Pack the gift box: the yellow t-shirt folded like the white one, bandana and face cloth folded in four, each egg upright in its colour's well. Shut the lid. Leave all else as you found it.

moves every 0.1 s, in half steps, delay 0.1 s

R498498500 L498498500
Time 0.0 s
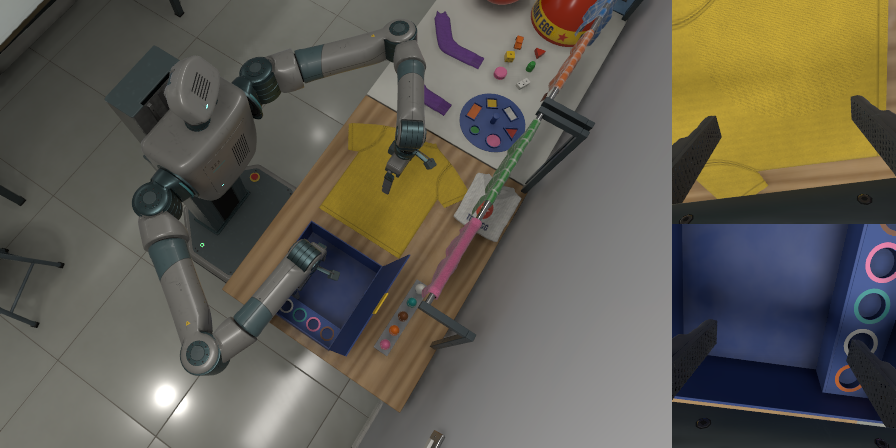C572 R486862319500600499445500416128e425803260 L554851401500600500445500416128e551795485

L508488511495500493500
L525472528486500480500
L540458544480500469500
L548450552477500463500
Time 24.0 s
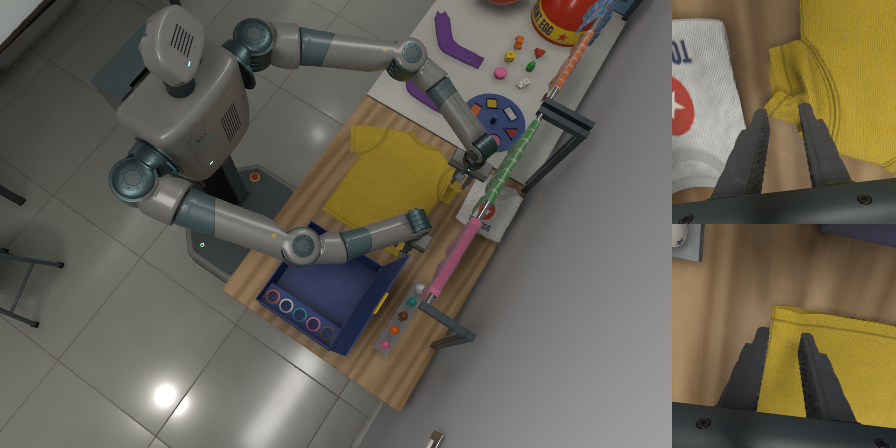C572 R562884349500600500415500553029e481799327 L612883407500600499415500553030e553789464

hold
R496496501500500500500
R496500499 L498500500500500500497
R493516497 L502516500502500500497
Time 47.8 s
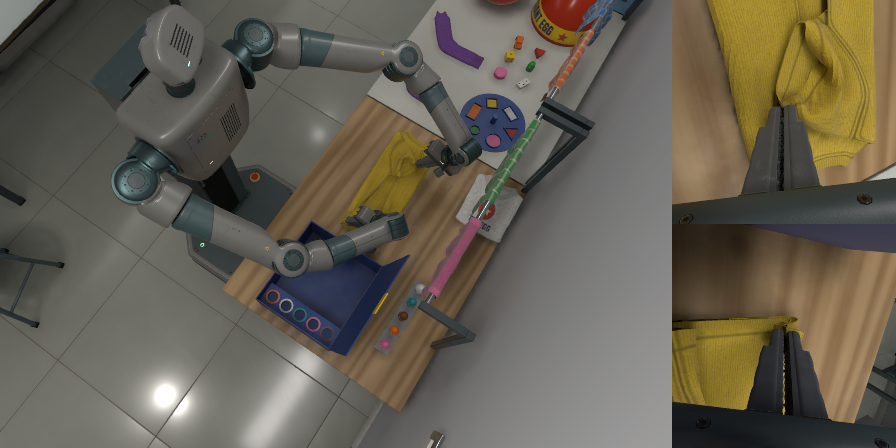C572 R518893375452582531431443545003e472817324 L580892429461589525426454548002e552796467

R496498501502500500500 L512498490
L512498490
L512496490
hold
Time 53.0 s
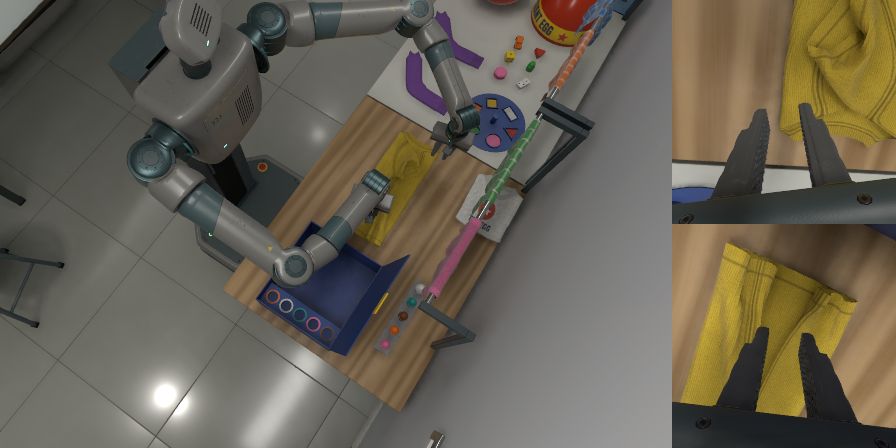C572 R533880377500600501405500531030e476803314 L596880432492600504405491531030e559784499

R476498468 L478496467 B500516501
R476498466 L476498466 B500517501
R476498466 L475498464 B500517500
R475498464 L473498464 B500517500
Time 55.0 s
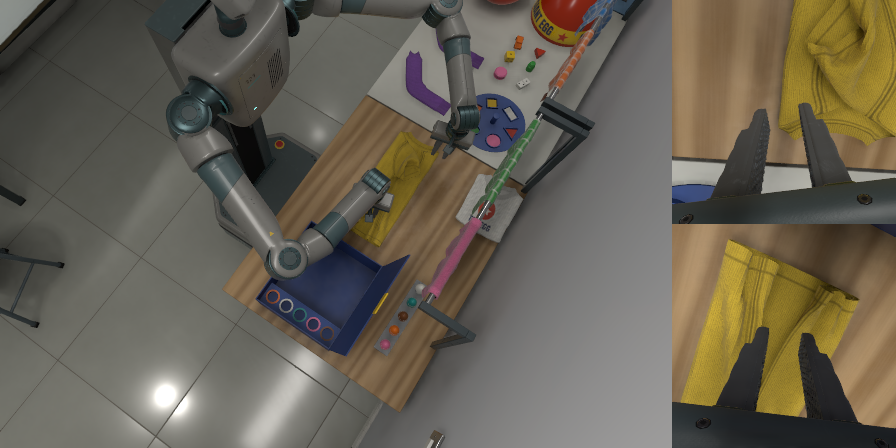C572 R534879378500600501405500531030e472800319 L596879433492600505405491530030e582786509

R478500467 L476498470 B500515500
R478498469 L479498471 B500514500
R479498471 L479498473 B500514500
R481498475 L481498473 B500513500
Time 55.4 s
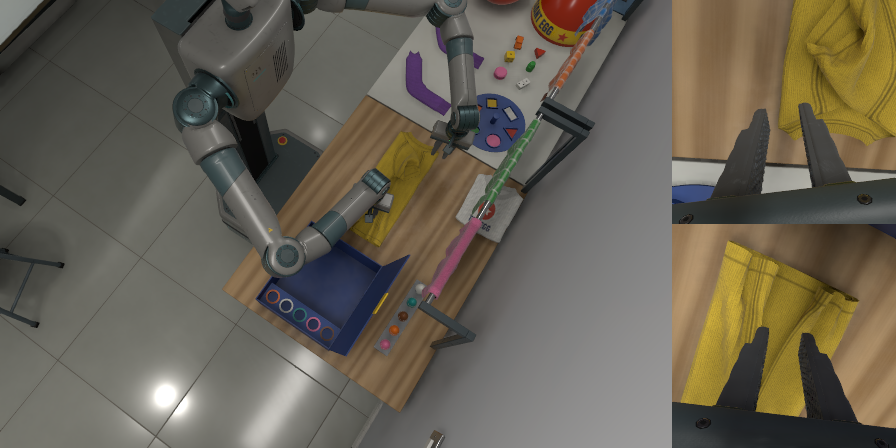C572 R533880377500600501405500531030e470800321 L596880433492600504405491530030e585787510

R481498475 L481498475 B500512500
R484498477 L484498477 B500511501
R484498477 L484498477 B500511501
R484498480 L484496478 B500510500
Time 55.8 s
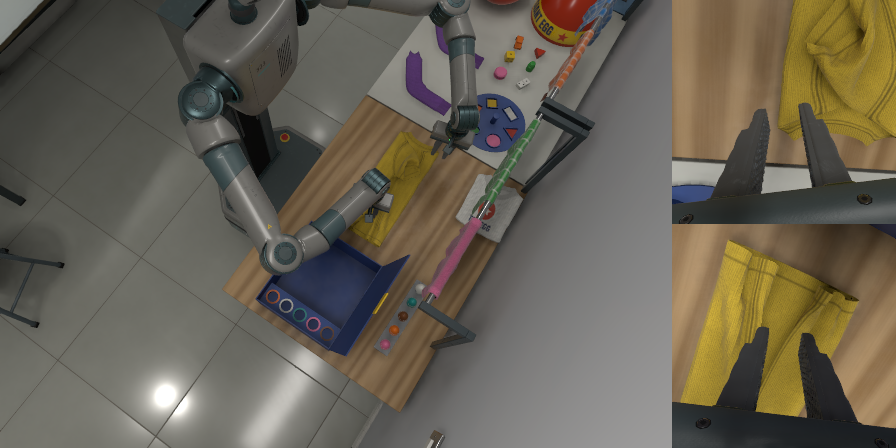C572 R534879377500600501405500530030e469799322 L596880433492600505405491530030e588788511

R487498484 L487498482 B500509500
R487498484 L487498484 B500508500
R487500484 L489498486 B500507500
R489498486 L489496486 B500506500
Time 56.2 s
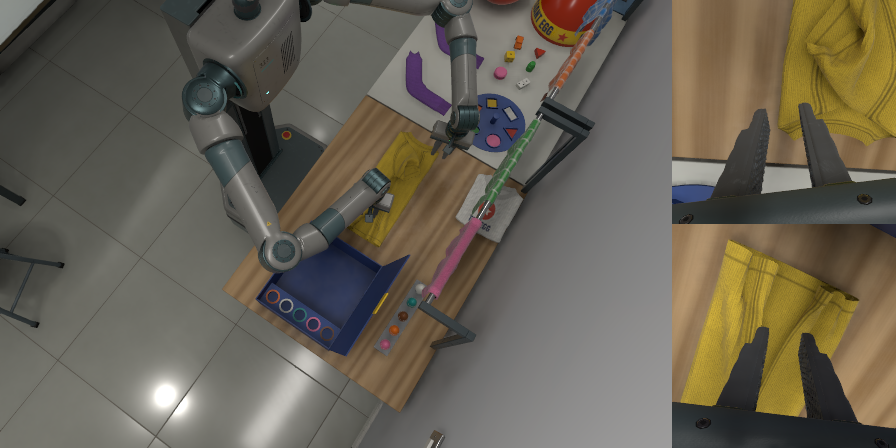C572 R534879377500600501405500531030e468799324 L596880433492600505405491530030e589788511

R490498490 L490496488 B500506500
R492498491 L492498491 B500505500
R493498493 L493498495 B500504500
L495498497
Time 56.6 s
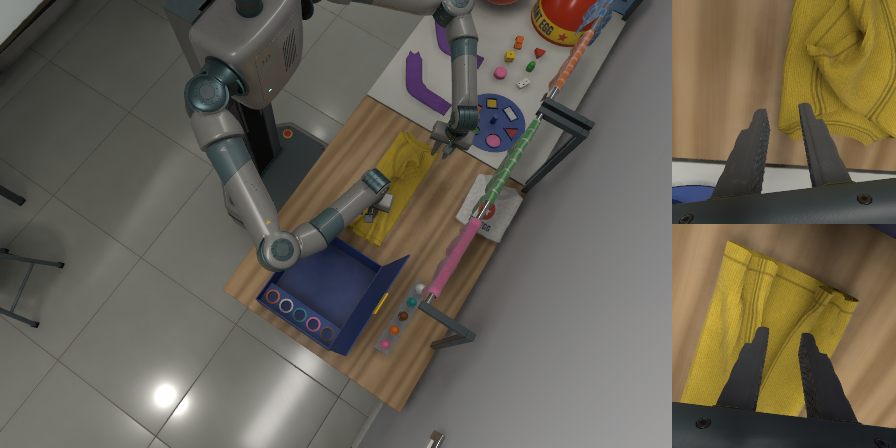C572 R533879377500600501405500530030e468798324 L596880433492600504405491530030e591789512

R495498497 B500501500
hold
L498498498
hold
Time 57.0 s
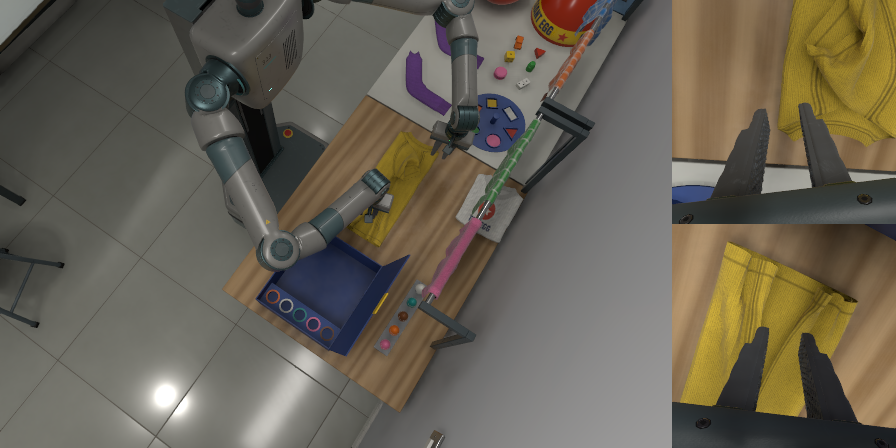C572 R533879377500600501405500530030e467798325 L596879433492600504405491530030e591789512

hold
R496498501500498500500 L495498497500498500500
R490500502498486498500 L482494479502488500500
R484502501495472497500 L466492455504476499500
R478502502493460497500 L452488437504466499500
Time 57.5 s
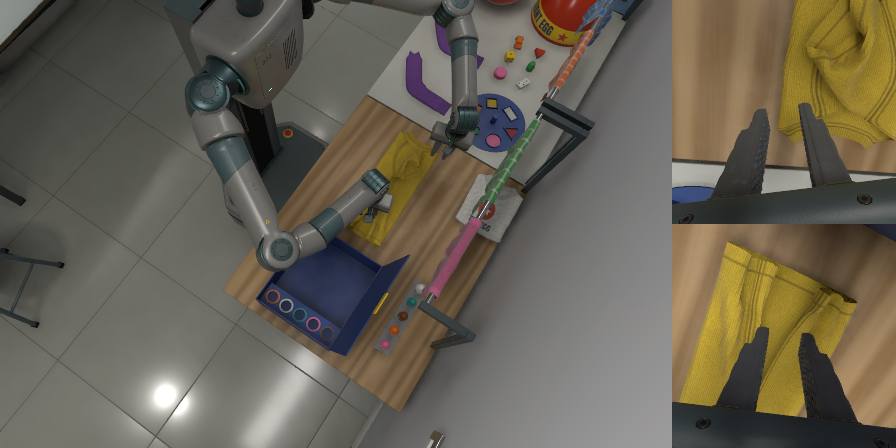C572 R533879377500600500404500529030e467798324 L595879432492600505404491528030e591789511

R476502500491456497500 L449488432504462499500
R476502500491456497500 L449488430504462499500
R476502500491458497500 L449490430504462499500e485504428
R476504500491458497500 L449490432504462499500e484498422
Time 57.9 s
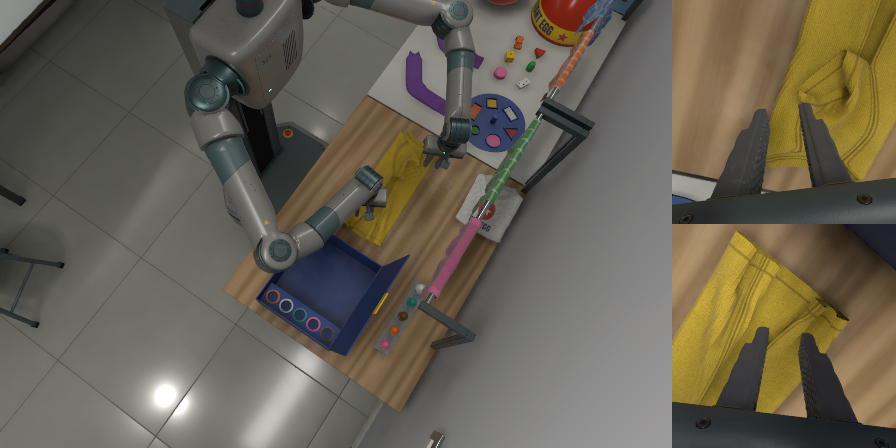C572 R529880377503600496400503504030e466797324 L587878421492599505401491507030e589790500

R478504500491458497500 L449488432504462499500e482498424
R476504502493456497500 L449488432504462499500
R478502502493456497500 L449488432504462499500
R476502504493456497500 L447488432504462499500
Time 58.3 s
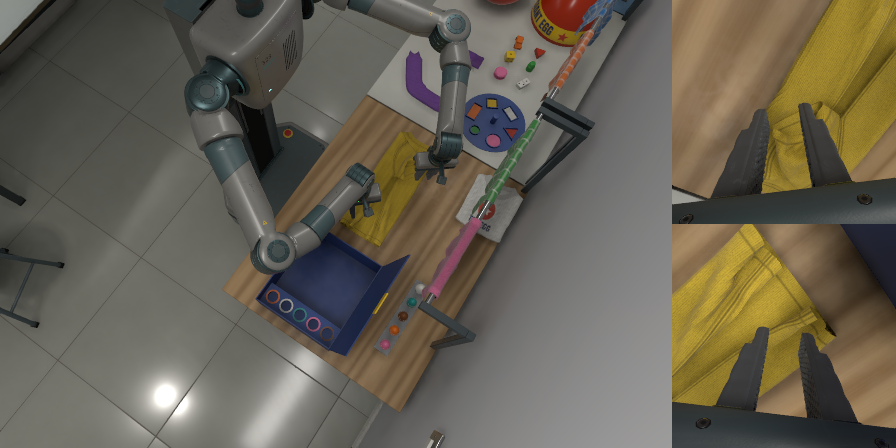C572 R526881377506600492402504479030e464796322 L579876408491599506402492484030e587790488

R478502504491458497500 L449490432504462499503
R478502504491458497500 L449498432504464499500
R478502502491458497500 L449506430504464499500
R478502502491456497500 L448512428504466497500
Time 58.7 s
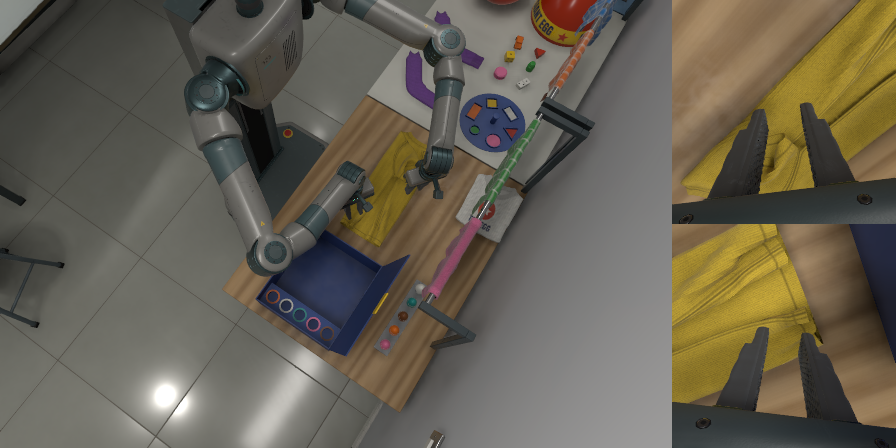C572 R522882377510599490411504454030e462795321 L570875396490599507408493462033e582791476

R476502502491456497500e491486494 L448514428504466497500e453512419
R478502504491456497500 L448516428504468497500
R478502504491458497500 L449516430504466497500
R479504506493458497500 L449516430504466497500
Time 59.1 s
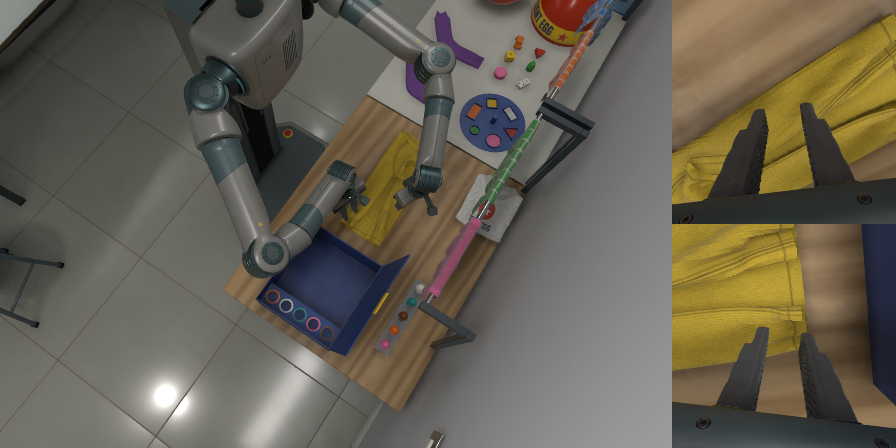C572 R518882377514598488426503433030e460793320 L561877384489599508417495444033e574793462

R479502506493460497500 L449514430502466498500
R485502505496472499500 L449514430502468498500
L449514430502468498500
R498498502498496500500 L449514430504466497500
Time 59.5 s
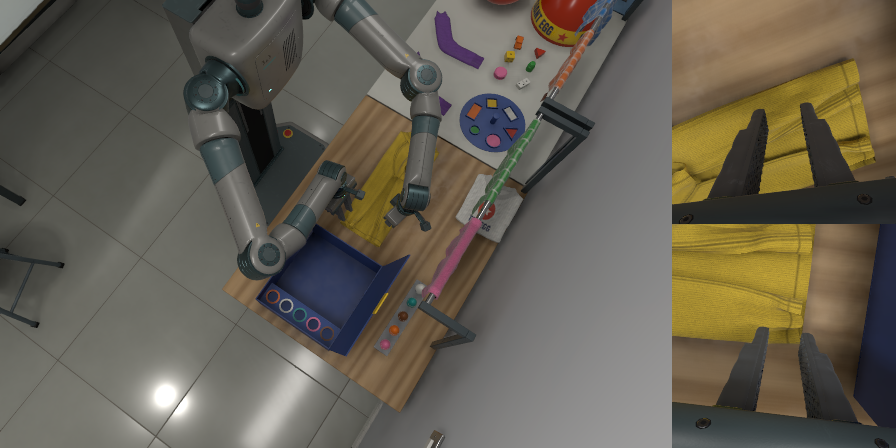C572 R515883378519598488444501417030e458792319 L553880371489599508430498429033e564796450

L452512434504468497500e415506424
L465508453502478498500e437500444
L482502477
L495498497498496500500
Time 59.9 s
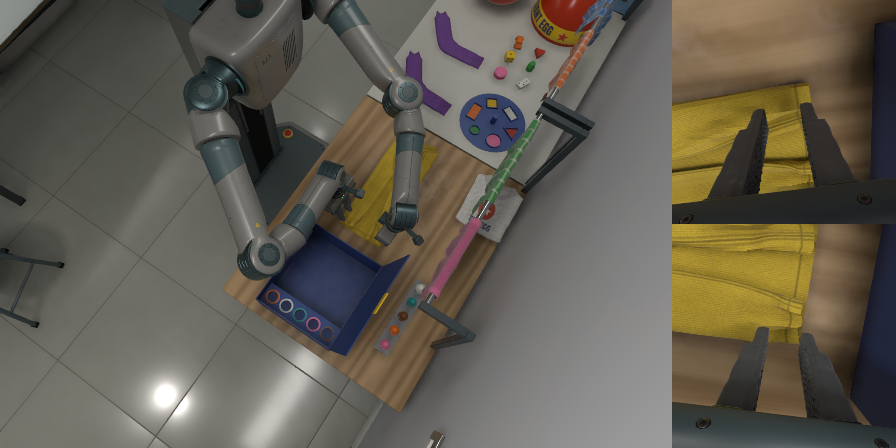C572 R515883378519597488445500416030e458792319 L545883360488599509443500418033e551797437

hold
hold
hold
L498498502
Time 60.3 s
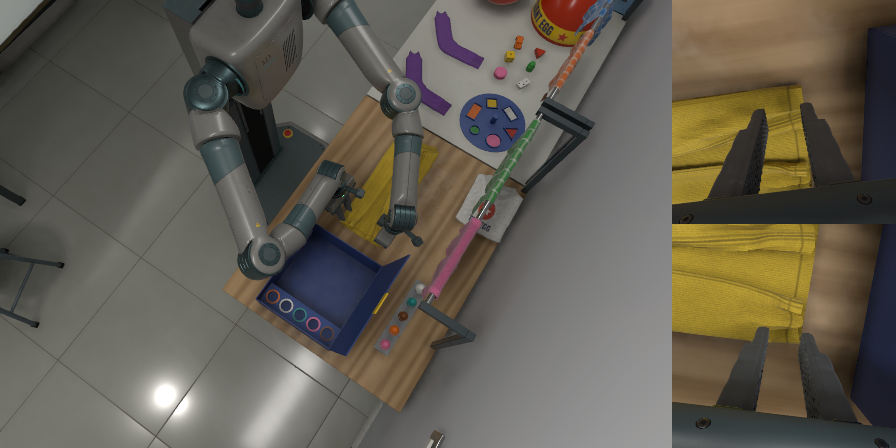C572 R515883378519597488445500416030e458792319 L544883359488599508446500416033e551797437

hold
R499498504
hold
hold
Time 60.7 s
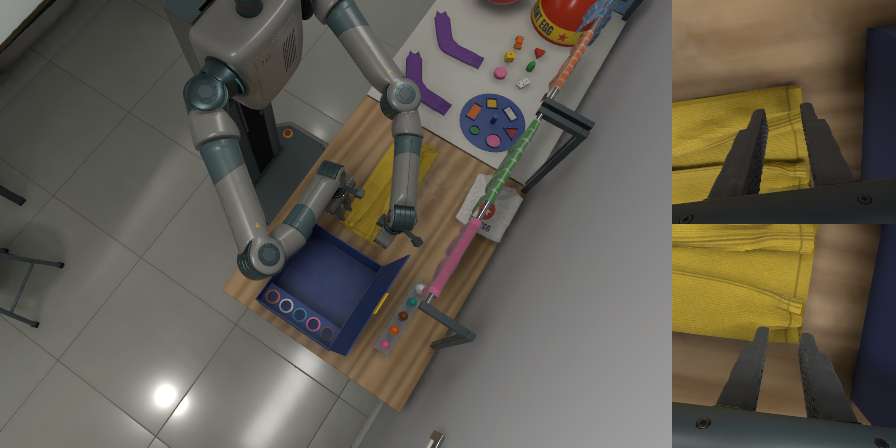C572 R515883378519597488445500416030e458792319 L544883358488599508446500416033e550797437

R500518502500500500506 L501516504500500500503
R502538502 L503536504
R504554501 L503554504
R506554501 L502554502
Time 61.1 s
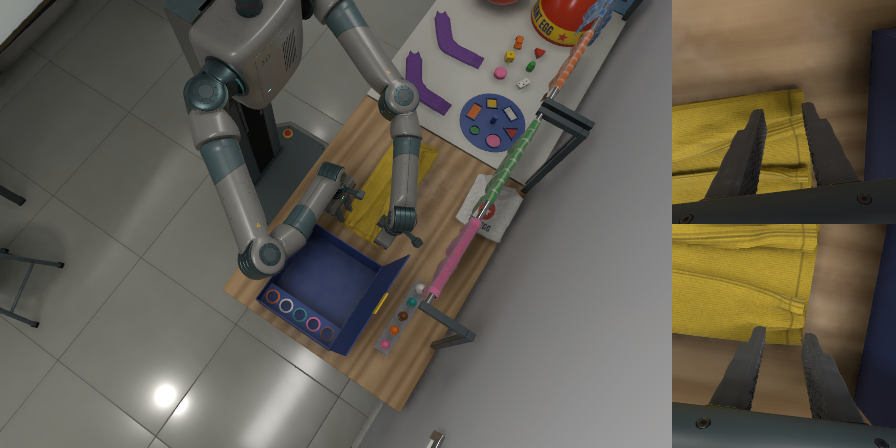C572 R515887378519597488445500416036e458794319 L544887359488599508446500416036e549799437

R504544501 L500544502
R500532502 L499530504
R498522502 L499520504
R498516502 L498516502
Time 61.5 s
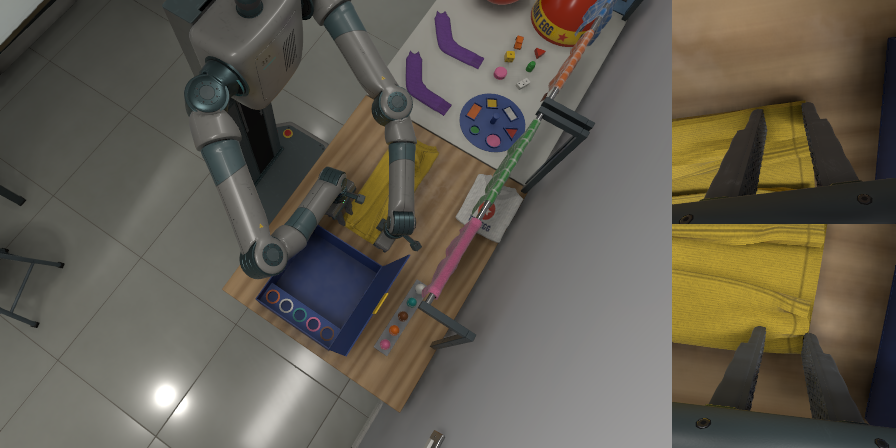C572 R516894378519598488445500416036e458799321 L544894358488599508446500416036e545803435

R498512502 L498512502
L498506502
hold
hold
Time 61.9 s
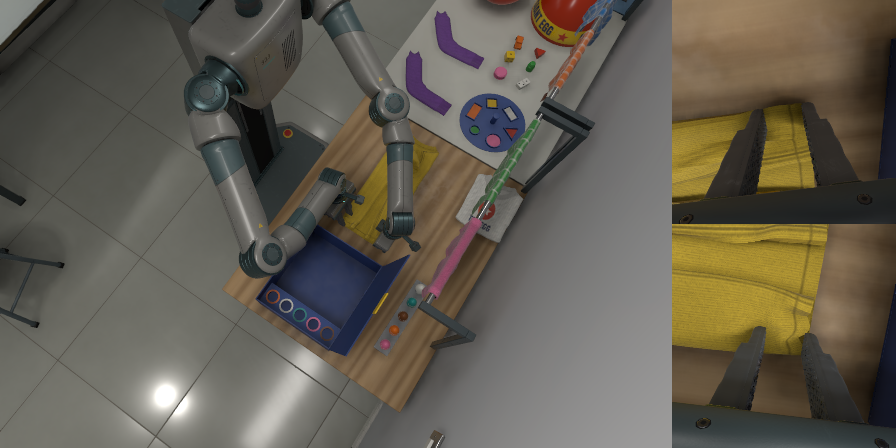C572 R516896378519597488445500416036e458800321 L544896358488599508446500416036e543805435

R501506504500500500495 L501504506500500500495
R501506506500500500490 L501504506500500500490
L503504508
R501504504498500502496 L504504509500500500496
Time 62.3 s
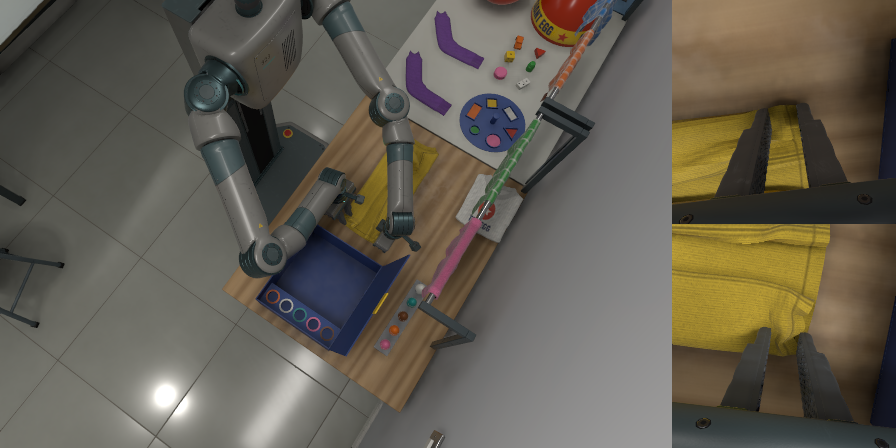C572 R516896378520597488445501416026e458800321 L544896358488599508445500416026e543805435

R501504506 L504504511
R501504506498500502495 L504504511500500498495
R501506508 L504504511
R501506508500500500495 L504504509500500500495
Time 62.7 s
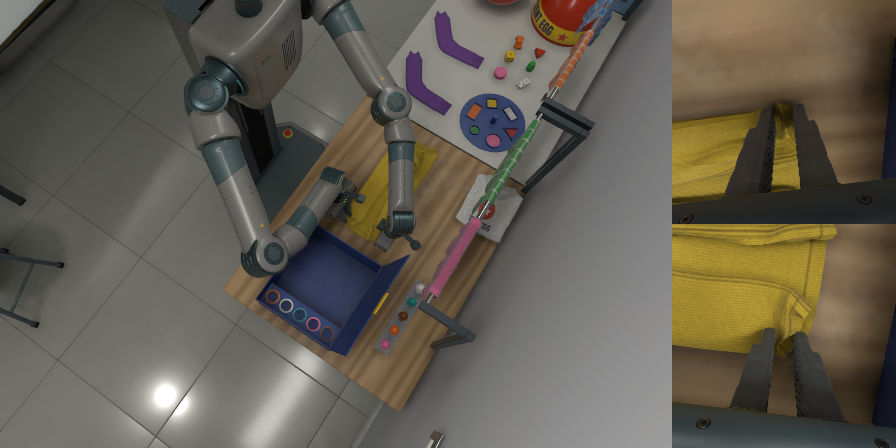C572 R516896379519597488445500416018e459800322 L545896359488599508445500416018e545805436

R503506508 L504504511
R503506508500500500496 L504504509500500500496
R503506508 L504502511
R503506508500500502497 L504502511500500500497
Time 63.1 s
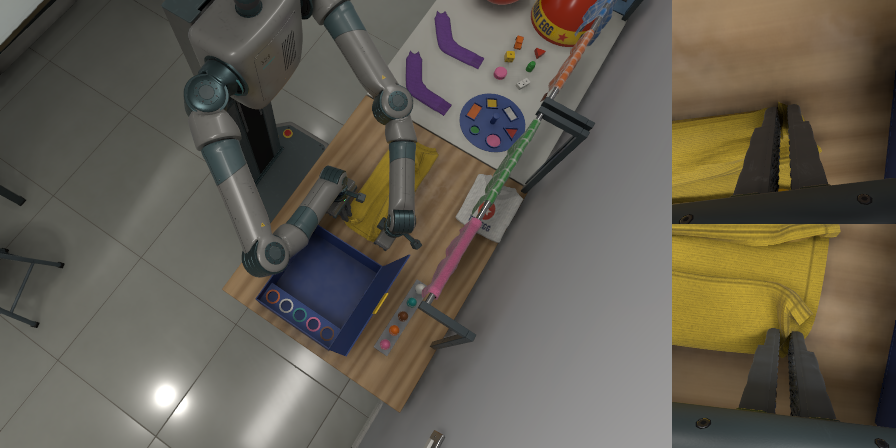C572 R517896379519597488445500416010e460801322 L545896360488599507445500416009e546805437

R503506508 L504504511
R501504508 L504504509
R501506508500500500500 L504502509
R501506508 L504502511
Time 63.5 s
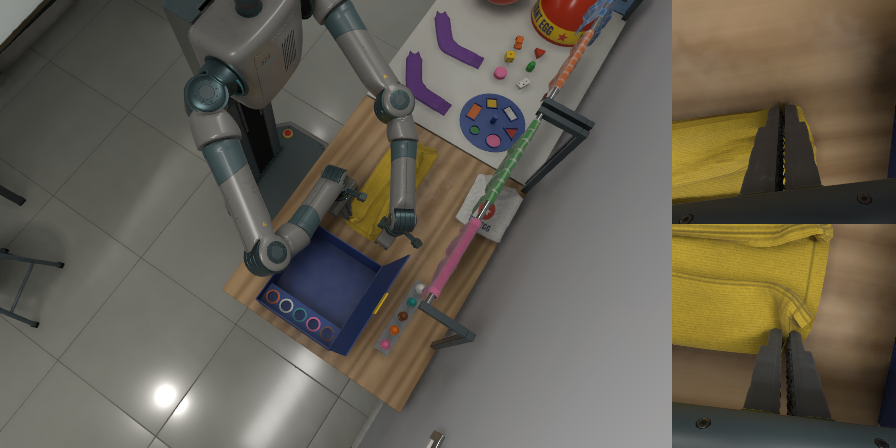C572 R517896380519597488445500416006e461801323 L546896361488599507445500416003e547805438

hold
R501506506
hold
hold
hold
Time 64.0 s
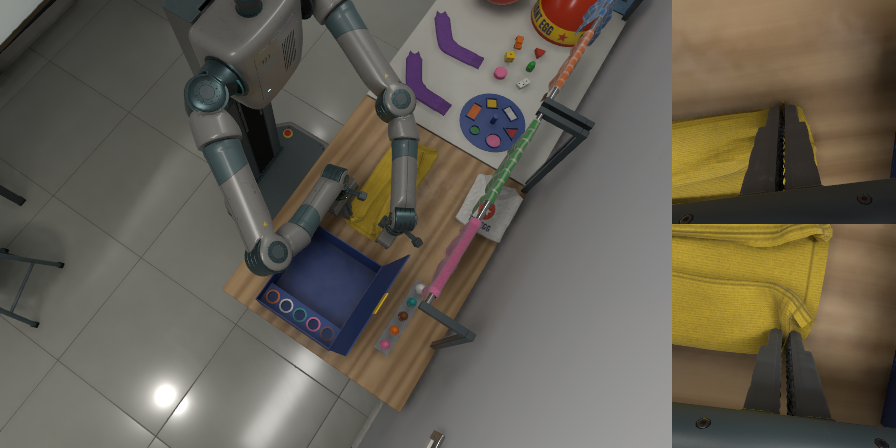C572 R518896381519597488445500416006e462801323 L546896361488599507445500416003e548805438

R501494506 L501492508
R501484508 L504482509
R504474511498500502500e516482501 L506470511500500500495
R504464513498500500495e523474504 L506462513498500500500
R507458519496500501500e527476505 L505458517496500503500
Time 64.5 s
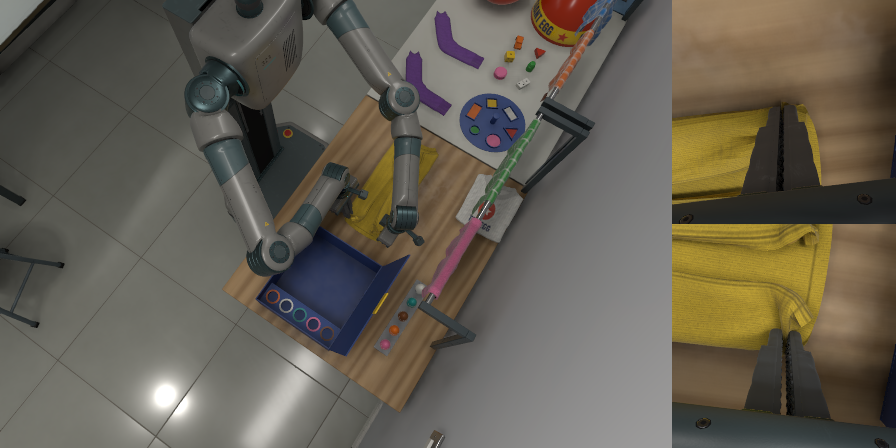C572 R518894381518598488445500416005e462800323 L547894362488599508445500416002e550804440

R508456521e528478507 L510456521
R515452526496500503500 L513452528496500503500e544474529
R518450531496500503500 L518448533496500503500e549468536
R523448539497500505500 L523446539496500503500e552468543
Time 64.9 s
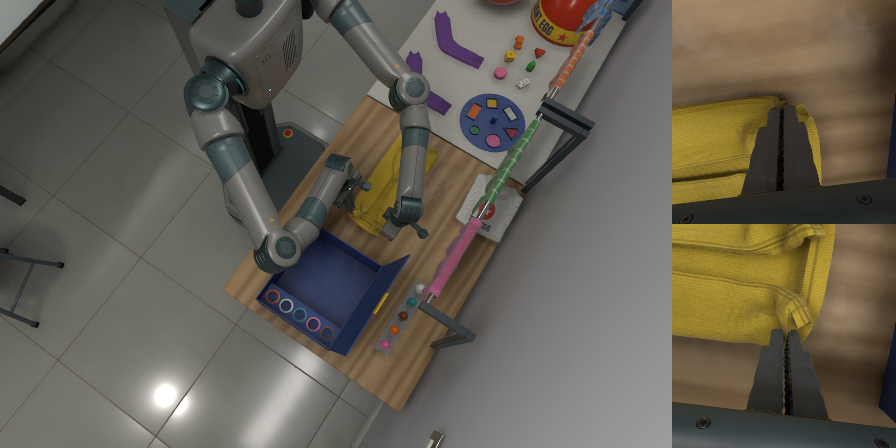C572 R520886385518597486445498416003e467796324 L549886365487599505445498416002e557800444

R524448542495500505500 L526446544497500505500
R529450548494500503500 L527450548497500505500
R530452552494500503500 L530452552495500505500
R532456555494500503500 L532456555495500505500
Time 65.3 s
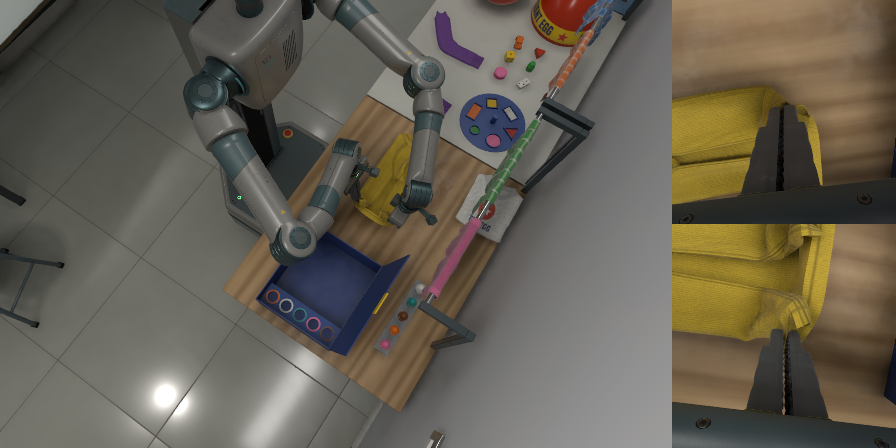C572 R524877392516597483445494416003e477792329 L554877373485599503445495416002e567795453

R537458558494500503500 L535458559494500503500
R537466560493500505500 L535464561495500505500
R538470562493500505500 L536470563495500505500
R538476564 L538476564495500505500
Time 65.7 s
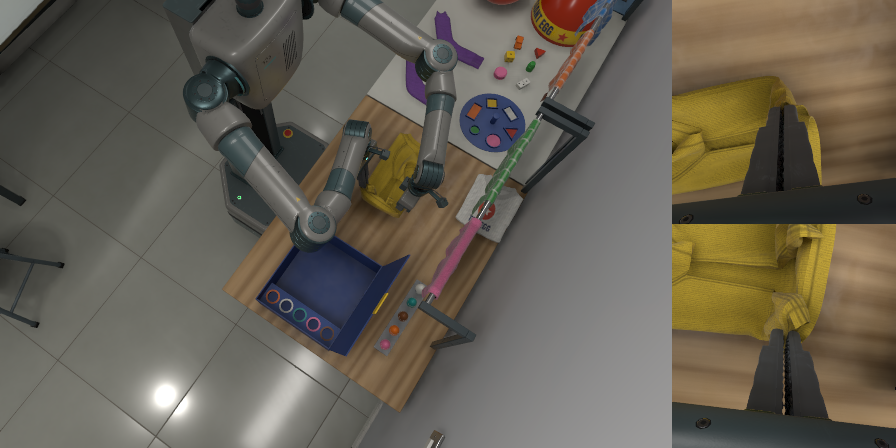C572 R531871402513597480445490417003e490789337 L560871382483599500446490417002e576792465

R538480564494500503500 L540480566494500503500e536492575
R540484566494500503500 L540484566494500503500e533490573
R540488566492500503500 L540488564494500503500
R540494566494498503500 L540496566495500505500
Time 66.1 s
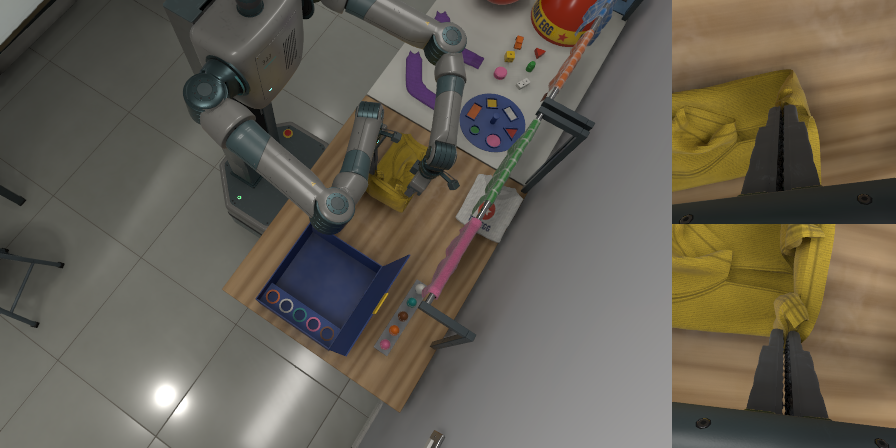C572 R538868412511597476446486417003e502787349 L567868393481598496446486417002e583790479

R538500566494498503500 L540500564493500505500
R538506566494500503500 L540506564493500505500
R538512564494500503500 L538510564494500503500
R538514562494500503500 L536514565494500503500
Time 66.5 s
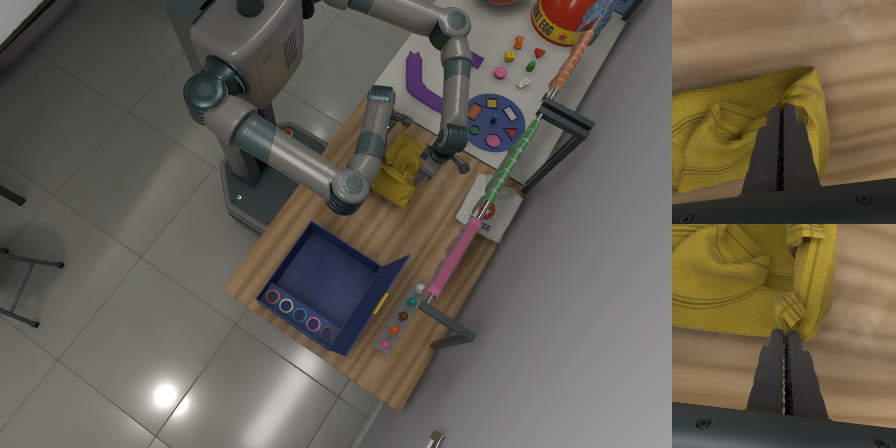C572 R545868424509596473446481418003e511787362 L574868404478597492446481418002e588791492

R537518560494500503500 L536518563494500503500
R535522559494500503500 L535522559495500505500
R535528557494500503500 L535528557495500505500e502516559
R532534553494500501500 L534534553494500503500e501516551
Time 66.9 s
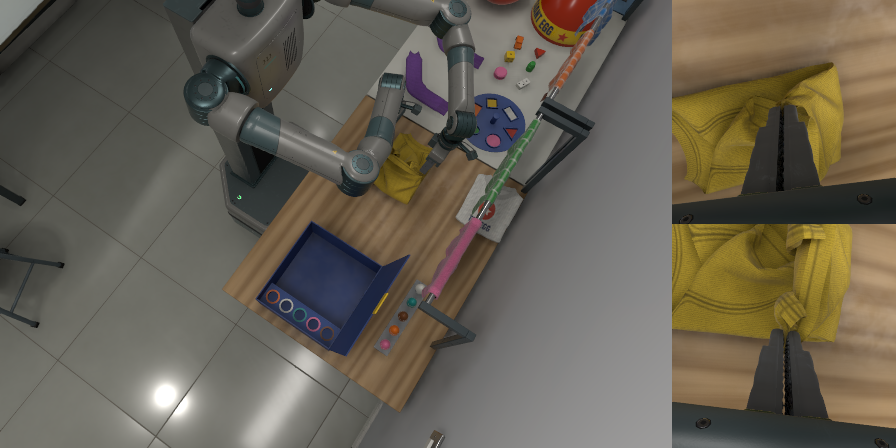C572 R552872434506595469447477419003e518790376 L581872415476596489447478418002e589794505

R529536550494500501500 L531536549494500503500
R527538546496498501500 L526538544494500503500
R524536540496498503500 L524536540
R520536535496500503500 L521536537496500501500
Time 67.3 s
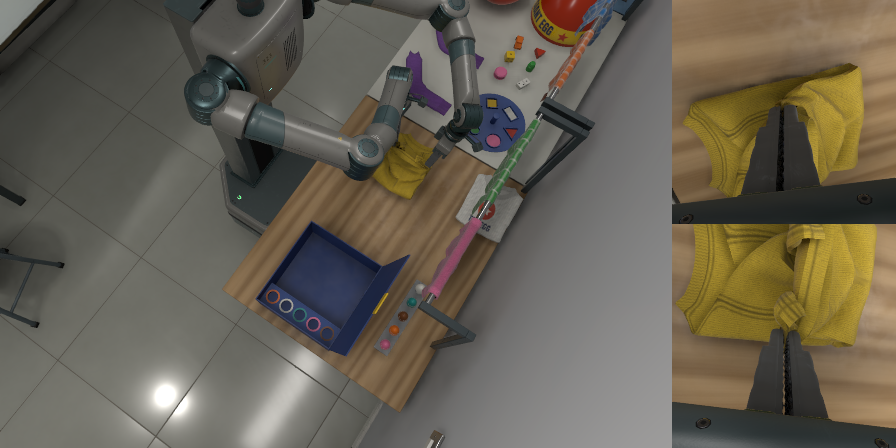C572 R558878443505594466447474419003e522793389 L587878423474595486447474419002e589797514

R518534531 L518536531496500501500
R515534528496500501500 L515534528496500501500
R512532524 L512530524496500503500
R510530521 L509528519
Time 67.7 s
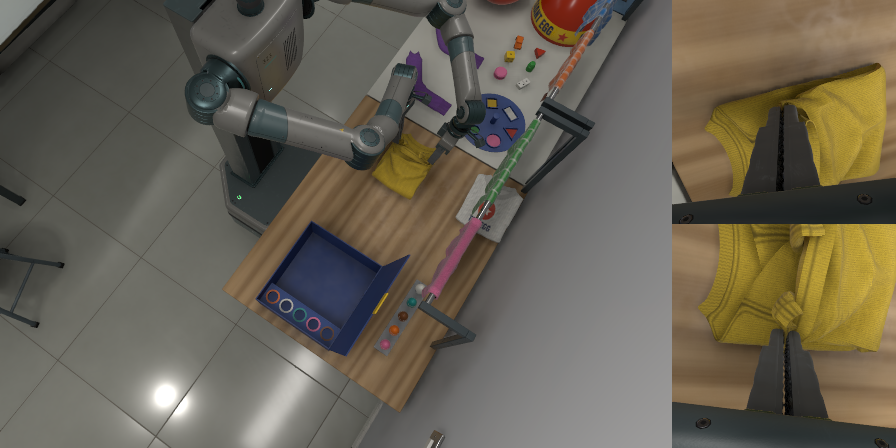C572 R561885448503593464448471420003e523797398 L590884429473595484448471420002e588800520

R509526517498500500500 L509526517498500500500
R504524513 L506526513498500500500
R504522509 L504522511
R501514506498500500500 L503514508
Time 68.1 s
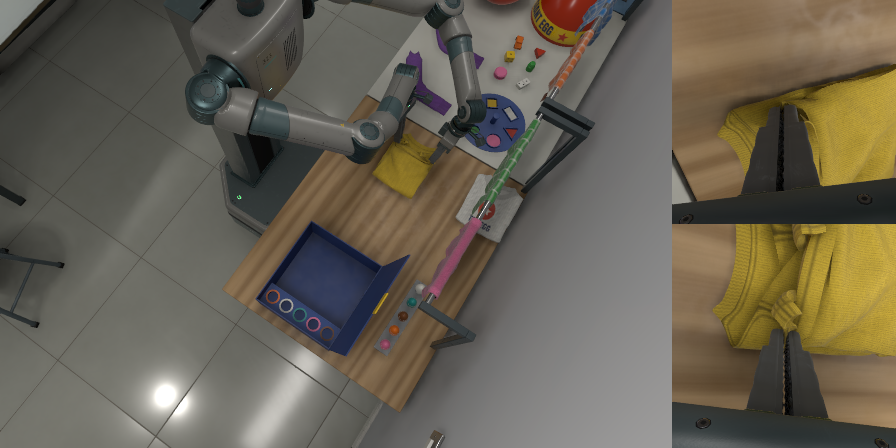C572 R563890451503593463448470420003e523800404 L592890432472594483448470420002e587803522

hold
R498500500
hold
hold
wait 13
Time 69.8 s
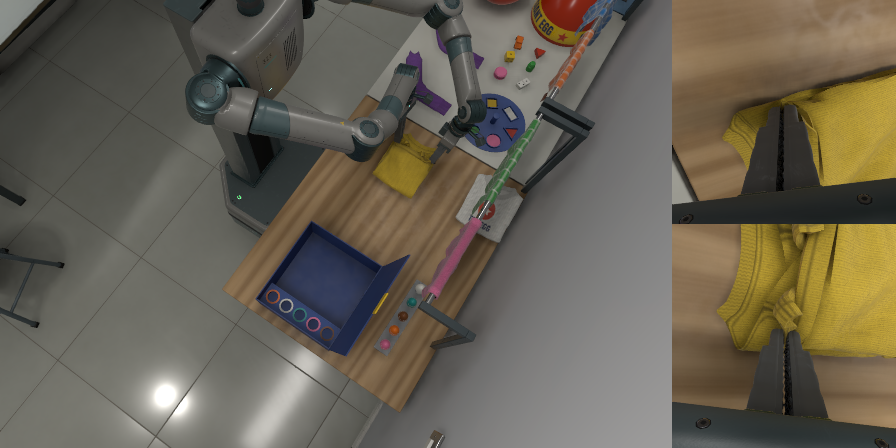C572 R563891452502593462448469420003e523801406 L592891432472594482448470420002e587804523

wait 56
R501498506 L501498504
R504498511 L504498509
R507500517e496516521 L507498515
R509500517502500500510e495520519 L507500517500500500510
R506500513504500497507e493520505 L507500515504500497508
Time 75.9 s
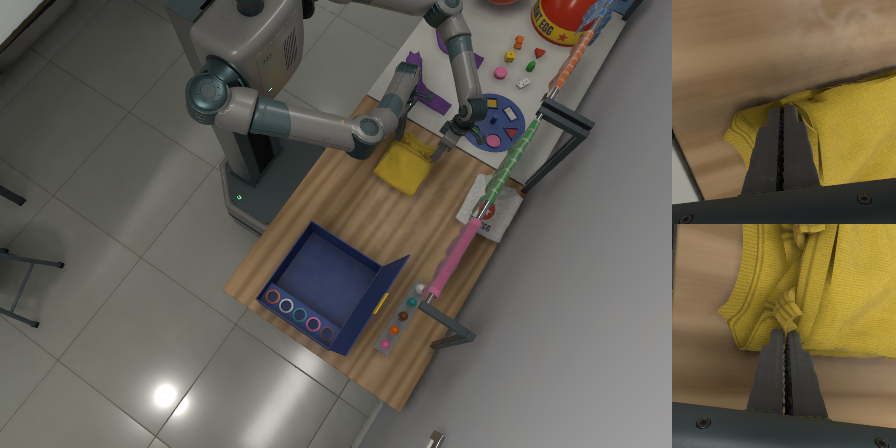C572 R564891454502593462448469420003e523802408 L594891434472594482448470420005e587804524

R506500509509500494508e496510491 L506500511507500495508
R503500508511500492500 L506500509511500492500
R506500509513500492500 L504500509513500492500
R507500515511500492500 L507500515513500492500
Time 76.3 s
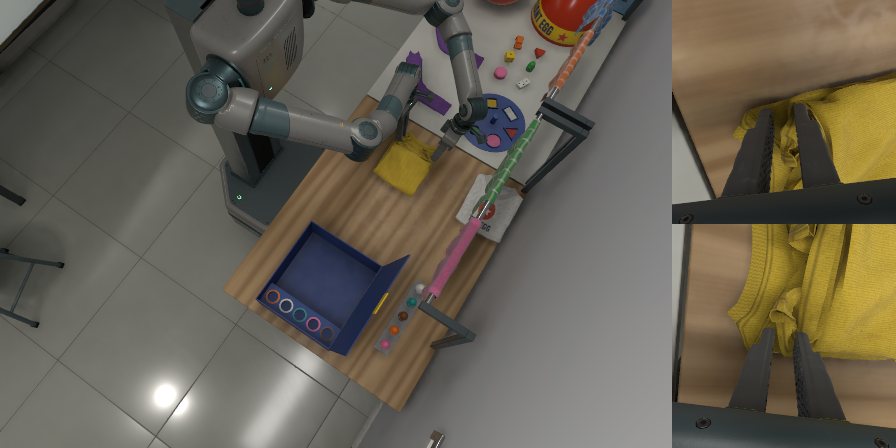C572 R566892456505594467447474419019e522804407 L595892436475596486447474419020e587803524

R512500520511500492500 L510500521511500494500
R512502524511500492500 L512500524509500494500e505488493
R514500524511500494500 L515500526509500494500
R512500522509500494500 L514500524511500492500
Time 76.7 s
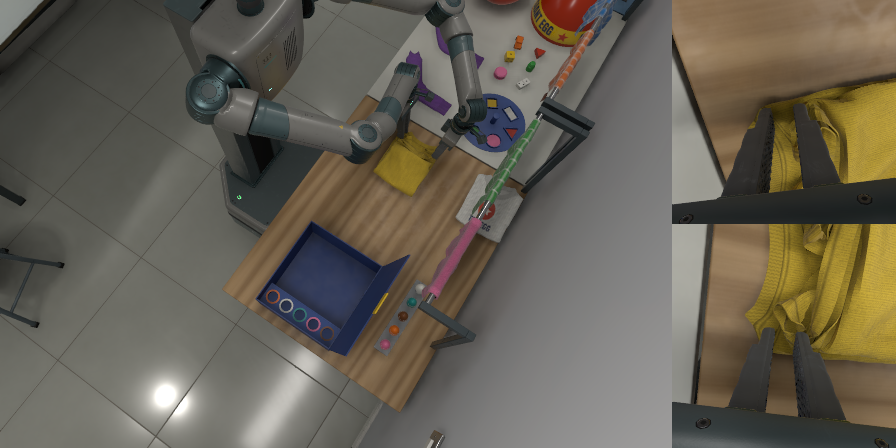C572 R568892459509596472446481418019e522805406 L597892439478597492447481418020e588801523

R514500522509500494500 L514498524511500492500
R512500524509500492500 L512500524511500494500
R512500524511500492500 L512500524509500494500
R509498517 L507500517
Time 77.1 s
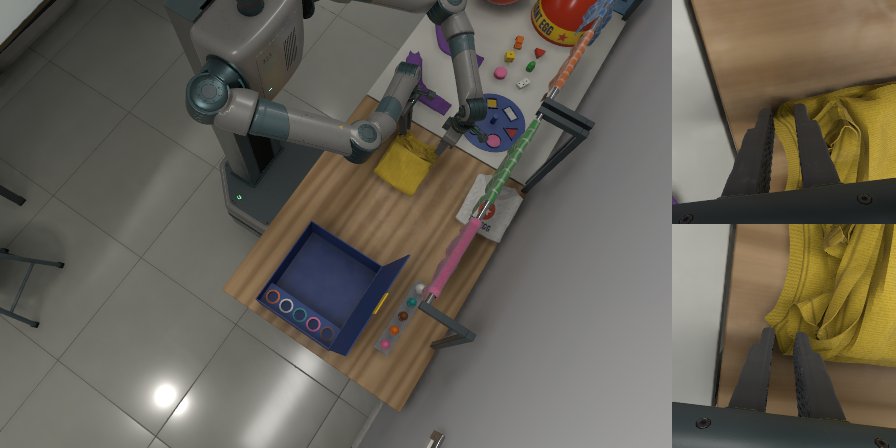C572 R571892463512597478446488417019e521805406 L600892444482598498446489417020e589799523

R503498508 L502498510504500497500
hold
hold
L498498498
hold
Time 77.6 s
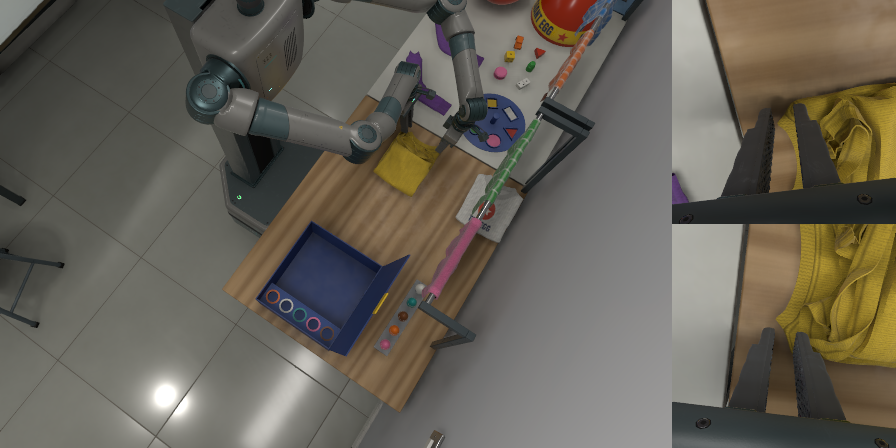C572 R572892465514597481446491417019e521806406 L601892446483599501446491416020e589799523

hold
hold
R498498498 L498498498
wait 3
R493472493504500497510 L493474493504500497510
R489448486507500495500 L490448488507500495500
R486426480511500492500 L486426480511500492500
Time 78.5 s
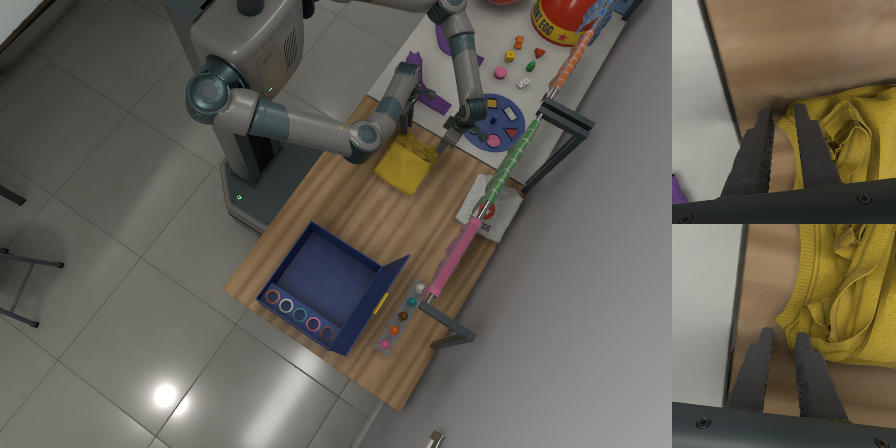C572 R572892465514597481446492417030e521806406 L601892445484599501446492416031e589799522

R481428475513500492521 L482426477513500492520
R470448457511500494500 L468448457513500494500
R455474433509500494500e471500397 L454474435511500494500e501488416
R444492415509500494500 L442492413509500494500e494498399
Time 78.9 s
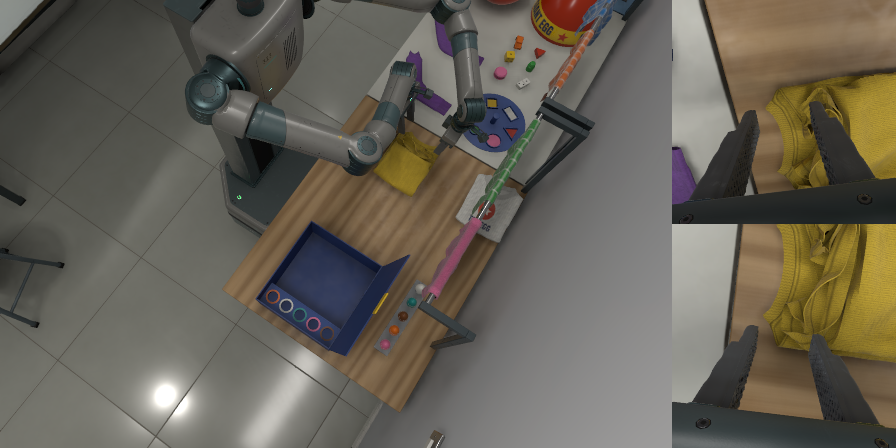C572 R569881460519597487446500416050e521800393 L598881441488599507446500416050e590793517

R439498407509500494500 L438498405507500495500e489502394
R436498406508500497500 L436496406507500495500
R437498408508500497500 L437496408507500495500
R437498408508500497500 L437496410507500495500
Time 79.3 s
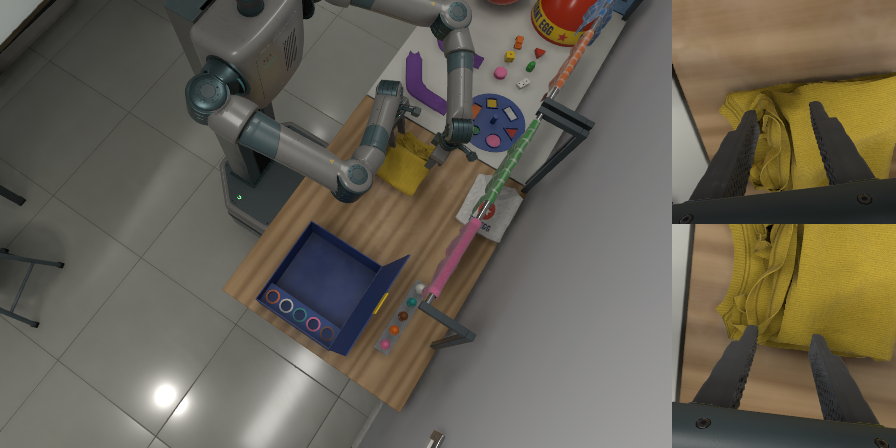C572 R559880445523597493446506416050e513801372 L589880426491599512446506416050e589793500

R439500407508500497500 L439498407507500495500
R439500407507500495500 L439498407507500495500
R441500411 L439498411507500495500e456502390
R457498439504500497500 L457498439
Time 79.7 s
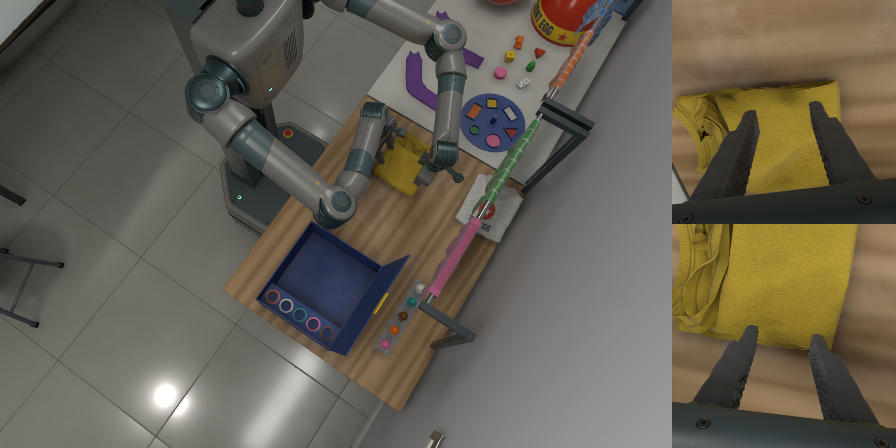C572 R549880430525597497446512417050e502801354 L578880410494598517446511417050e584794482

R476498470
hold
hold
hold
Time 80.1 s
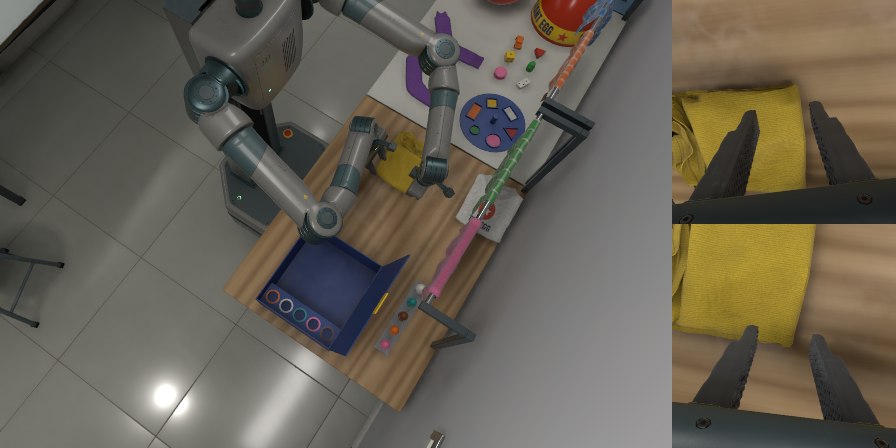C572 R543880421526596499446514417050e494801345 L573880402496598520446514417050e580794472

L498498500
R498498498
R489498484502500500495 L507498515500500500496
R472498458503500504500 L524498544500500498500
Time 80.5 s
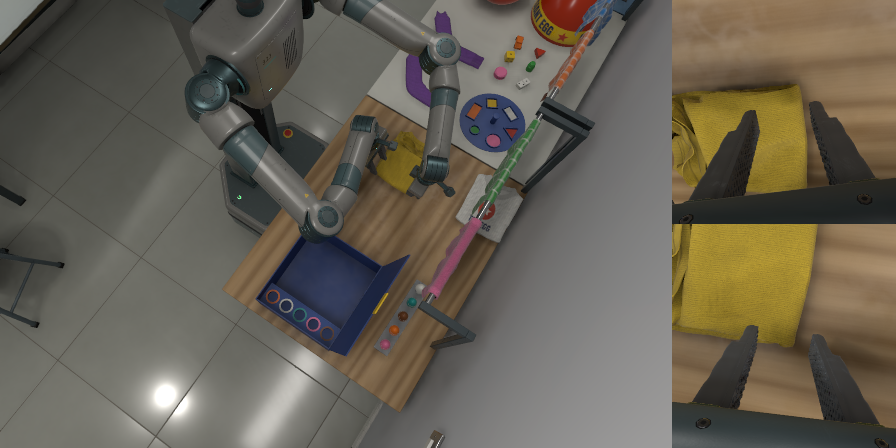C572 R544880422526597499446514417050e494801345 L573880402496598519446514417050e580794472

R460498436503500506500 L539498570497500496500
R455498429505500507500 L543498580497502496500
R457498432505498507500 L538498576497502494500
R465498439506498509500 L532498567497502494500e523488563
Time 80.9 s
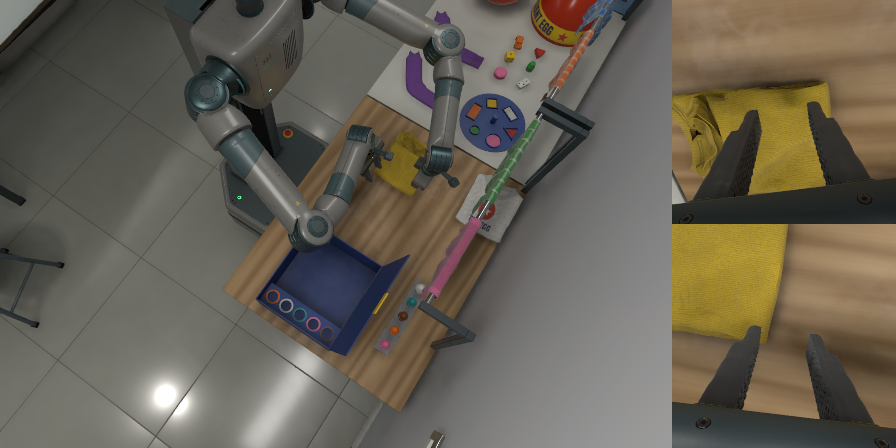C572 R539880413524597501446514417045e486799337 L578880411497598518446514417046e584793482

R476498443506498509500 L521498561497500494500e519490562
R490498445506500511500 L508498557497500492500
R506498442506498511500 L493498560495500493500
R524498439506498511500 L475498563494502491500
